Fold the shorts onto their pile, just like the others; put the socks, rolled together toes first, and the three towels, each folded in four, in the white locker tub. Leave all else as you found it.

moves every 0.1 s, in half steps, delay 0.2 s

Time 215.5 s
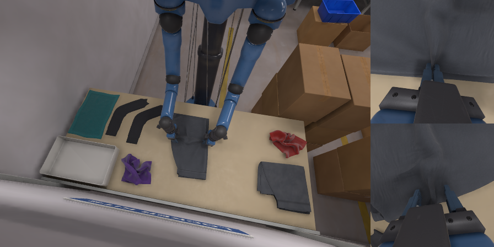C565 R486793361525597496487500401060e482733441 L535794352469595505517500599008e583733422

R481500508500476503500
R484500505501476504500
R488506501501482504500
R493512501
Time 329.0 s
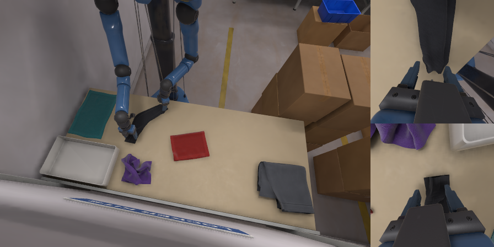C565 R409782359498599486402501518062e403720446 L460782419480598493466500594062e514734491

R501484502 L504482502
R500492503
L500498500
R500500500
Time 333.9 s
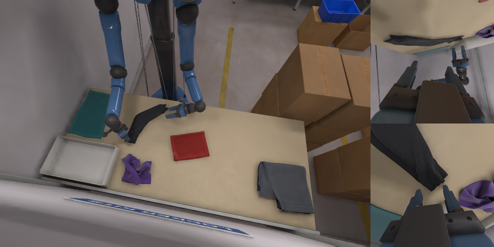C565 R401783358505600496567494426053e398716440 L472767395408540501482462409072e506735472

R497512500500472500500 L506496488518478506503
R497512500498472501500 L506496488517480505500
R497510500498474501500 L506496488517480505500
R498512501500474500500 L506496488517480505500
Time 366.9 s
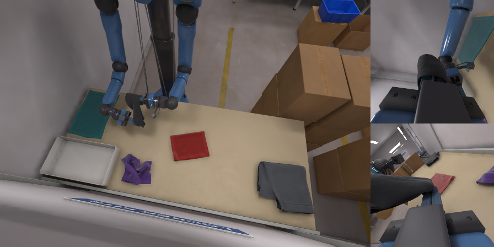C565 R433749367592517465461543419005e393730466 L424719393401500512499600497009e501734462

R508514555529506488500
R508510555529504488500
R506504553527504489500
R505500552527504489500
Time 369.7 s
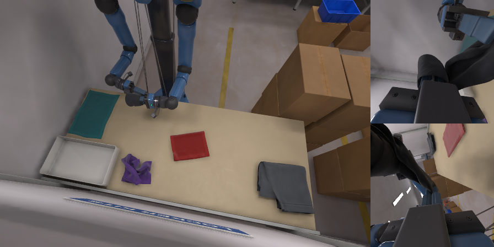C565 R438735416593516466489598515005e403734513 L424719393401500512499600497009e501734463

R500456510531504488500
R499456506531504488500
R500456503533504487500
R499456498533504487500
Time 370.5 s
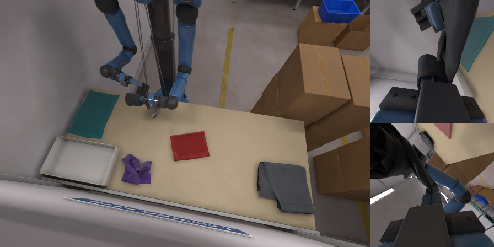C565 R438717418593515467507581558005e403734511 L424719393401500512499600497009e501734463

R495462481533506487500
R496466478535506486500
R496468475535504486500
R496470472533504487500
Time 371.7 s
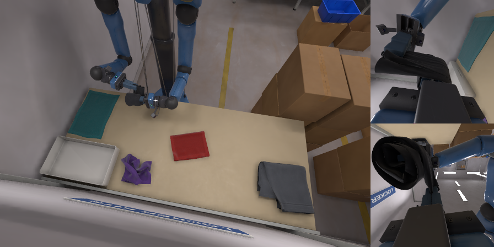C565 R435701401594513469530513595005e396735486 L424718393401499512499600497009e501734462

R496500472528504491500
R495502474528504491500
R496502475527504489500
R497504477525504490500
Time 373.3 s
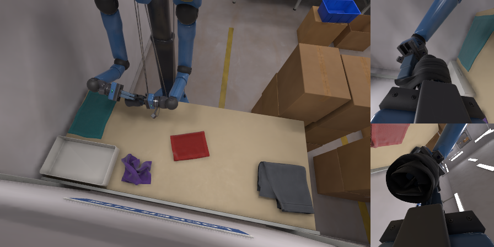C565 R432705387595511472530451582005e393732474 L424718392401500511499600497009e501734462

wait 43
R500500497
R500502500497504500514
R500502500
R500502500497502500524
hold
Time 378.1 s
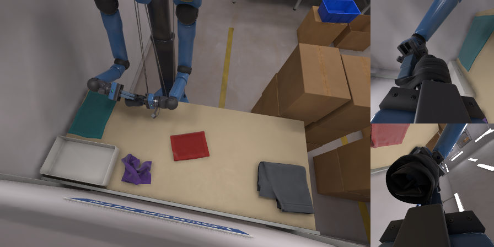C565 R433706387595511471530451581005e394733475 L424718392401500511499600497009e501734462

hold
hold
hold
hold
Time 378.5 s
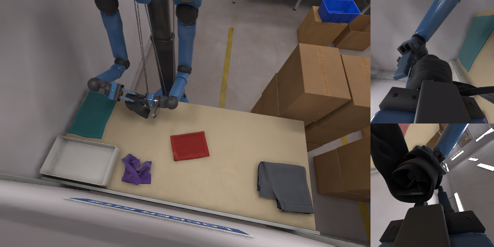C565 R432706387595510470531451582029e394733475 L424719393401500511499600496009e501734463

R498500501
R490496503
R478494504500500500503
R468492505
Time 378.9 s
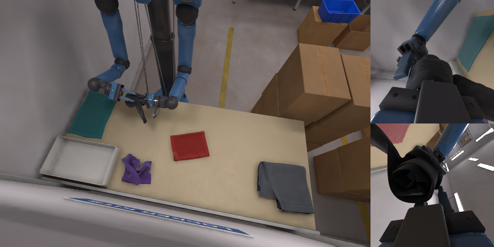C565 R432706387595510470531452582029e394733476 L424719393401500511499600496009e501734463

R465490507500500500506
R462488510
R463490511500500500505
R465490514
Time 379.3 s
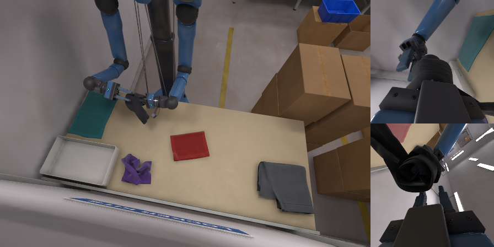C565 R426704388595510470531451582035e392733475 L424719393401500511499600496009e501734463

R468490515500500500504
R471490512
R477492513
R486496508
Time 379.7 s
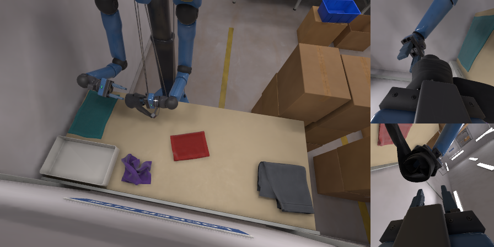C565 R418702391595510470531452582044e390732475 L424719393401500511499600496009e501734463

hold
hold
hold
hold
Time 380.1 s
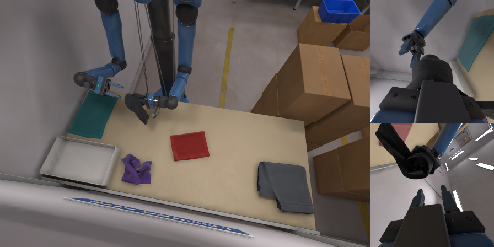C565 R415701393595510470531451582044e389732475 L424719393401500511499600496009e501734463

hold
hold
hold
hold
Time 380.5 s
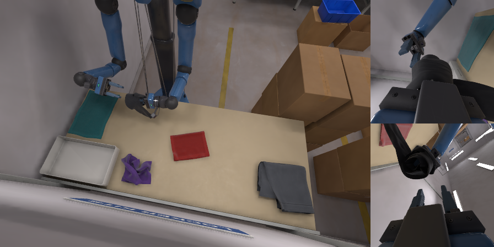C565 R415701393595510470531451582044e389732475 L424719393401500511499600496009e501734463

hold
hold
hold
hold
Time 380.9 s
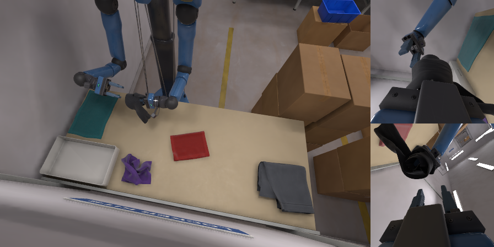C565 R415701393595510470531451582044e389732475 L424719393401500511499600496009e501734463

hold
hold
hold
hold
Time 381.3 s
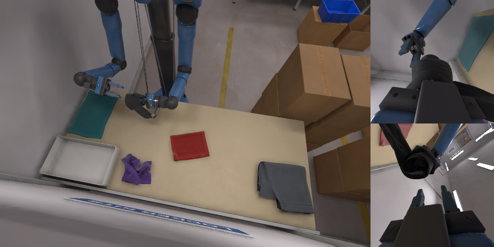C565 R415701393595510470531451582044e389732475 L424719393401500511499600496009e501734463

hold
hold
hold
hold
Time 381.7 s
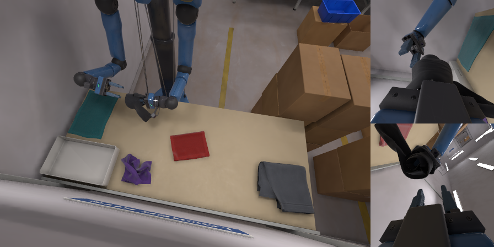C565 R415701393595510470531451582044e389732475 L424719393401500511499600496009e501734463

hold
hold
hold
hold
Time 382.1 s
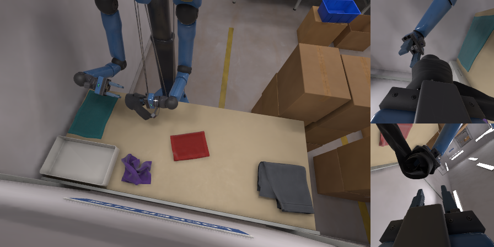C565 R415701393595510470531451582044e389732475 L424719393401500511499600496009e501734463

hold
R486504498484496505503
R474508495466494511506
R469512493459492512500
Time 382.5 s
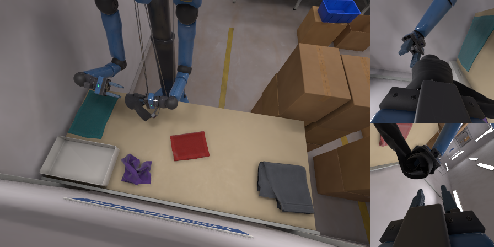C565 R415701393595510470531451582044e389732475 L424719393401500511499600496009e501734463

R469514493457492513508
R469516496455492515500
R471516495453490514504
R474518493450490514500
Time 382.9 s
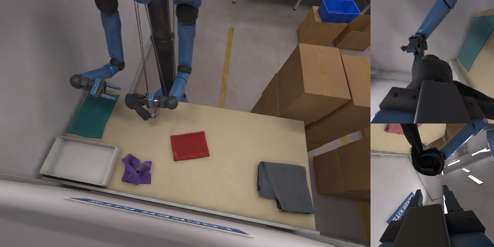C565 R408704392595510472530480593053e386731472 L424719393401500511499600496009e501734463

R477522493448490515503
R482524494447490516500
R489526493445490515500
R497530492443490514500
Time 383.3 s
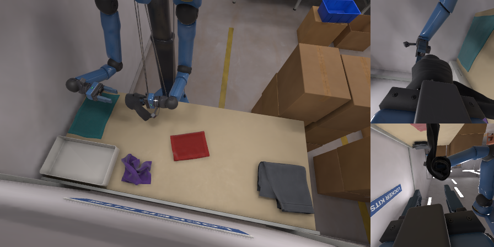C565 R402708390596511475522520595060e383730470 L424719393401500511499600496009e501734463

R498534491441490513504
R501538492440488514500
R503540490438488515500
R503544490439488512500
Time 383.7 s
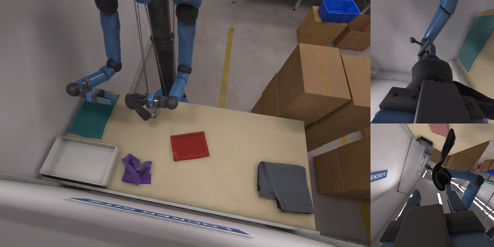C565 R401715389597511478511561579064e382729468 L424719393401500511499600496009e501734463

R504546492439488512503
R507546492436488512500
R508546494436488512500
R508546494436488512500
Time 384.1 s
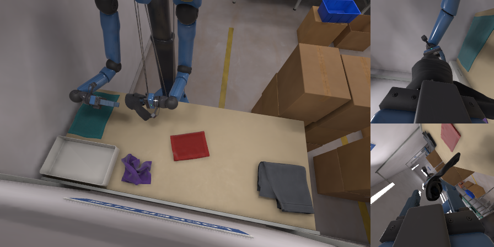C565 R401725386598511482498590543067e382729466 L424719393401500511499600496009e501734463

R509544495437488511503
R510538497436490509500
R510534497436490509500
R515532496439488510500
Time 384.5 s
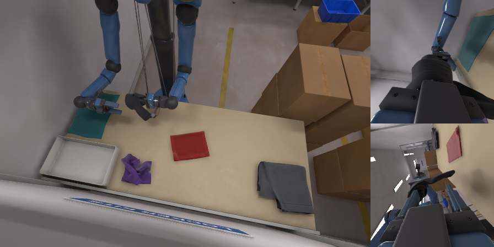C565 R403735385598511486488599494070e382728464 L424719393401500511499600496009e501734463

R519530498441488508500
R522530498441490506500
R525528496441490506500
R528524496444490506500
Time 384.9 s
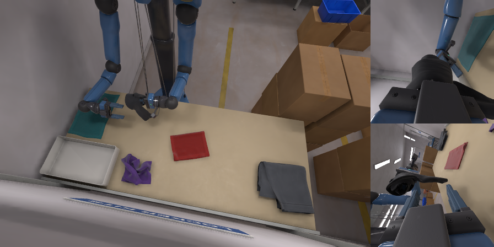C565 R406742384599511489484584448070e383727463 L424719393401500511499600496009e501734463

R528522496445490505500
R530522497448490505500
R530520497450492504500
R529518498451492503500
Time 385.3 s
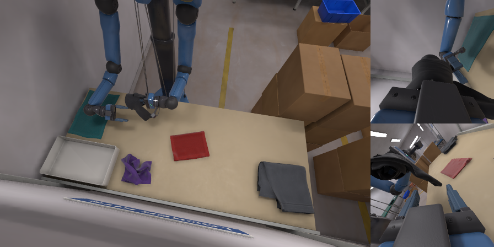C565 R412748383599511492487553416070e384727461 L424719393401500511499600496009e501734463

R527516499454492503500
R527516499457492503500
R526514500461494502500
R517506499477496500500
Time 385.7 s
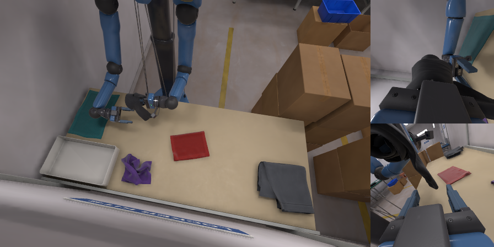C565 R419753383599510495493519402070e386726459 L424719393401500511499600496009e501734463

hold
hold
hold
hold
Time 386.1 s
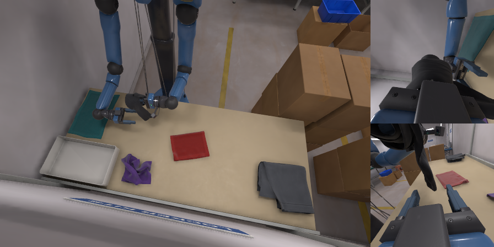C565 R423754382599510496496500400070e387726458 L424719393401500511499600496009e501734463

R518502501500500500497
R540504502500500500496
R551506503
R555508502
R558508500500502500495
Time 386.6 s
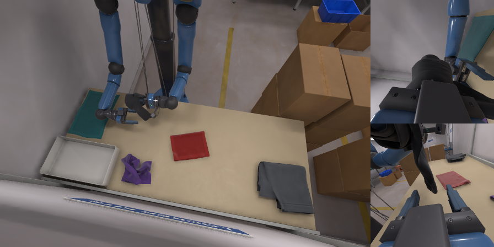C565 R428755383599510496496501400070e389727459 L424719393401500511499600496009e501734463

R557506501
R551506503
R542504502
R526502500
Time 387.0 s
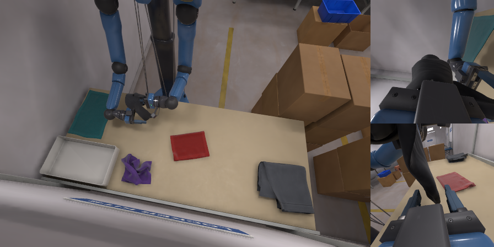C565 R441757383599510495495501400062e393728461 L424719393401500511499600496009e501734463

hold
R500500500500500500497
R497500500500500500496
hold
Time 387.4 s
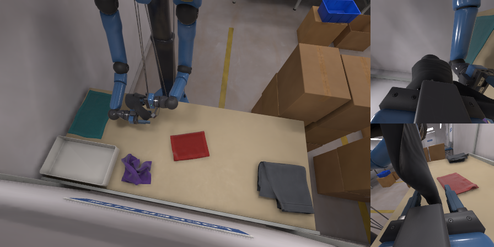C565 R446757383599510495495501400062e395728462 L424719393401500511499600496009e501734463

R500500500498500501496
hold
R501500502500500500496
hold
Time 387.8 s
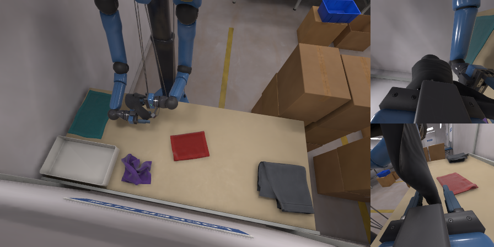C565 R445758383599511495495500400054e395728462 L424719393401500511499600496009e501734463

R500498500500500500496
hold
R500500500500500500496
hold
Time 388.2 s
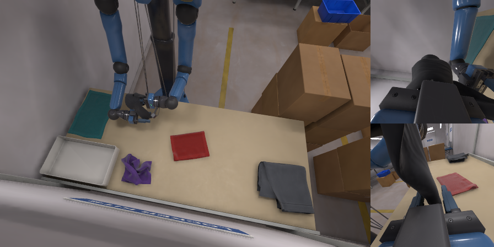C565 R445757383599511495495500400046e395728462 L424719393401500511499600496009e501734463

hold
R500498500500500500496
hold
R498500501500500500496
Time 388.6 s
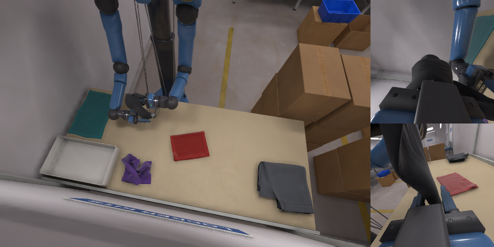C565 R445758383599511495495500400038e395728462 L424719393401500511499600496009e501734463

hold
R501500502500500500496
hold
R500498500500500500496
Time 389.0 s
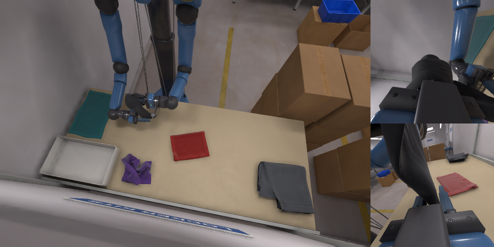C565 R445758383599511495495500400030e395728462 L424719393401500511499600496009e501734463

hold
R500500500500500500496
hold
hold
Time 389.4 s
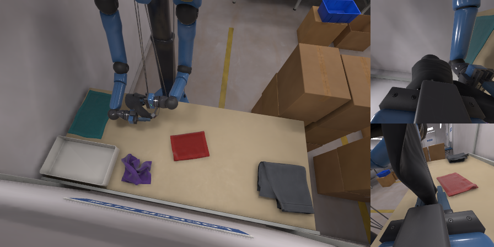C565 R445757383599511495495500400022e395729462 L424719393401500511499600496009e501734463

hold
R500498500500500500496
hold
R500500500499500498496
hold
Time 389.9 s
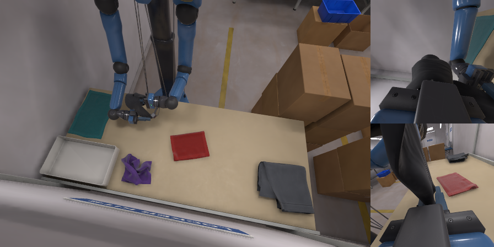C565 R445758383599511495495500400018e395728462 L424719393401500511499600496009e501734463

R500500500500500500496
hold
R501498502500500500497
hold
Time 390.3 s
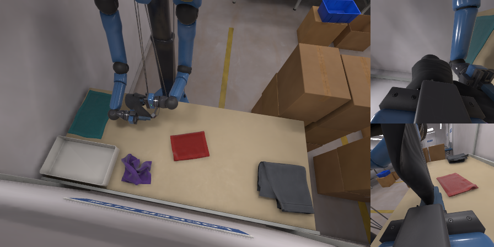C565 R445758383599510495495500400010e395728462 L424719393401500511499600496009e501734463

hold
hold
R498500501500500500497
R500500500500500500505
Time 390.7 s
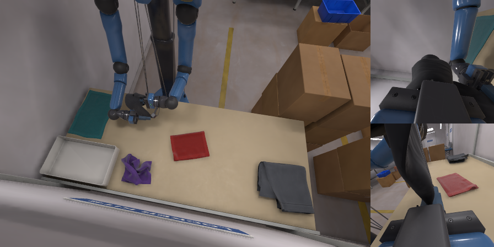C565 R445757383599510495495500400007e395728462 L424719393401500511499600496009e501734463

R500500500
hold
hold
hold
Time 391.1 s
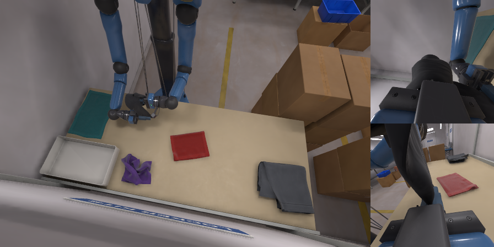C565 R445758383599510495495500400007e395728462 L424719393401500511499600496009e501734463

R500498520513502500500
R502498539524504499500
R500496546528506496500
R497490545528508496500
R495486545529506498500
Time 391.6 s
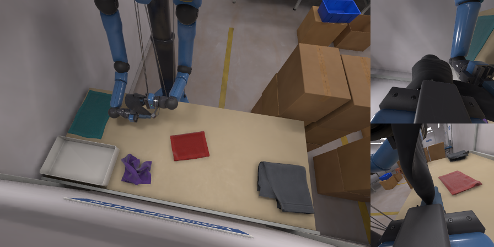C565 R446758387599510495494509401007e396730467 L424719393401500511499600496009e501734463

R493484543529506498500
R491482540529506495500
R488478540529506495500
R488476540530506497500
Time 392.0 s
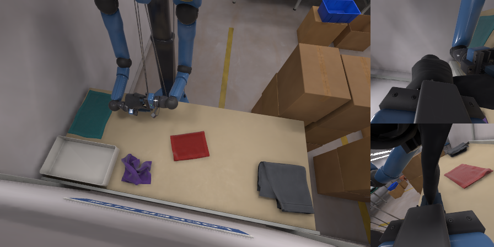C565 R445755397599510491488531406007e397734480 L424719393401500511499600496009e501734463

R488474537529506495500
R489472534531506494500 L500500500502500499500
R487470533531506494500 L500500500504500499500
R491470530531508494500 L500500500507500499500
